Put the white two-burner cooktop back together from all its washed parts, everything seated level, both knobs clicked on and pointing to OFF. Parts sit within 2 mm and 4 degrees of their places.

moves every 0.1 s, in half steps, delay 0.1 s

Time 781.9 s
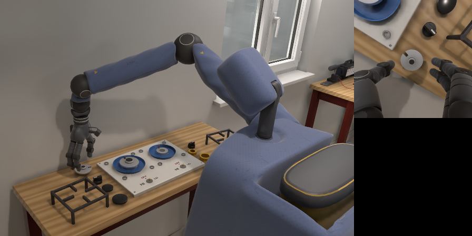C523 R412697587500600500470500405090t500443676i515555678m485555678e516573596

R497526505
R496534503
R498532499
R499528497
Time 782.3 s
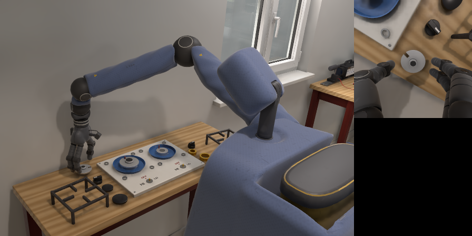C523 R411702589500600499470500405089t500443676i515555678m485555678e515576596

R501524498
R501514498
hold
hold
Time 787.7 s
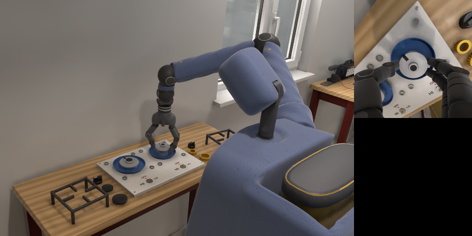C523 R495698629500600499600500495063t500456676i515542678m485542678e597574628

R499514497
R499514497
R500508496
R502502496
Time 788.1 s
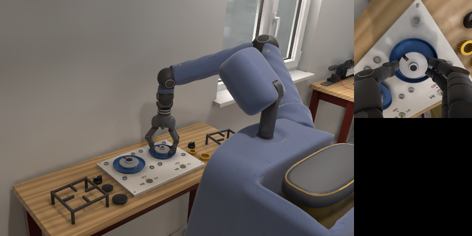C523 R495702629500600499600500495063t500456676i515542678m485541678e597576629

hold
hold
hold
R499498497t500510499i500493499m500493499
Rt500499500i500499500m500499500
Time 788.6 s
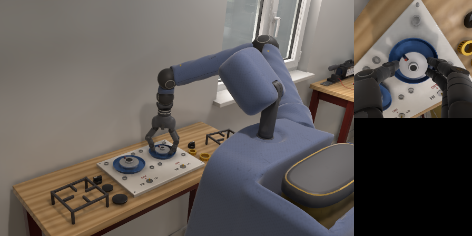C523 R495702629500600500600500495063t500456676i515542678m485541678e597577629

Rt500499500i500501500m500501500
Rt500498500i500503500m500503500
Rt500497500i500504500m500504500
R501494498t500496500i500506500m500506500
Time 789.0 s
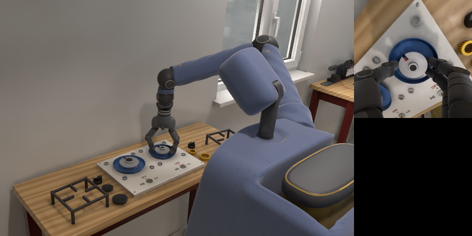C523 R495702629500600500600500495068t500453677i515544678m485543678e597577629

R505472498502504501500i500504500m500504500
R515450497502510501500t500499500e523478492
R549442497500530500500e558480493
R587446499500550500500e593494495
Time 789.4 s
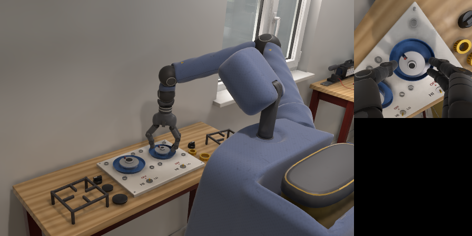C523 R498696630500600500599500489076t500450677i515548678m485548678e604573628

R607464503500562500500e612510498
R610482502498568499500e613522497
R611494500498572499500e612530494
R613502501498572499500e614536490
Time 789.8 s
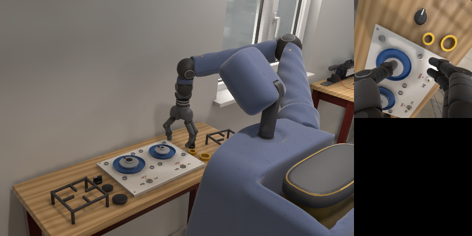C523 R520690630499600500583501445076t500450677i515548678m485548678e629576626

R614506502498568499500e614542486
R608514501499558497500e606546484
R578526498499538497500e571542490
R540534497499516497500e530530498
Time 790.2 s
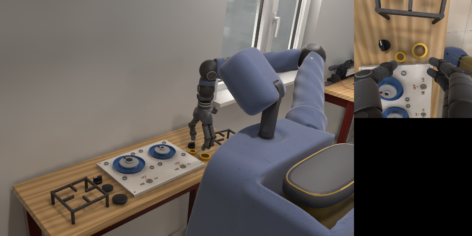C523 R542691631499600500553501415076t500450677i515548678m485548678e648583623

R513526498
R501514498501500498500
hold
hold
